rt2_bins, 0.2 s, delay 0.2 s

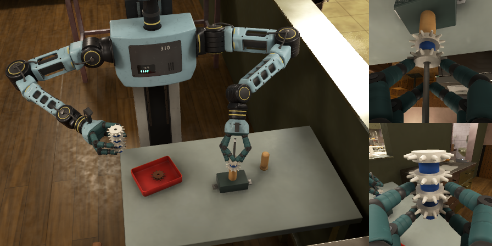R 505 -170 271, 71 70 -3, 70 -71 -1, 40, tips 19 -29 130, 19 27 130, -19 17 130, -19 -18 131. L 520 217 151, 62 -16 -77, 26 97 0, 33, tips 19 21 132, 19 -29 132, -19 -7 128, -19 7 127. Base. Camera 1501 -85 1200, -75 10 -66, 16 99 -3

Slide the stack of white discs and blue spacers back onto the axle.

0 128 128 128 128 128 128 198 128 128 128 128 128 128 128 128 128 128 128 128 129 128 128 128 128 128 213 128 128 128 128 128 128 128 128 128 128 128 128 128 128 128
